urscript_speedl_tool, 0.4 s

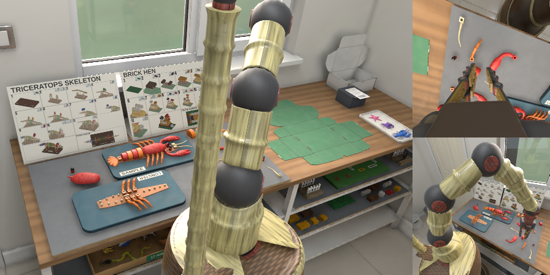R 253 895 1272, -1 100 -1, -65 -1 -76, 26. Base. Camera 1000, 5 56 83, 100 -9 0

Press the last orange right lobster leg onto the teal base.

speedl(in_tool([0.023, -0.062, 0.072, 0.01, 0.01, 0.33]), a=5)
rq_move(205)
set_base([0.000, 0.000, 0.000])
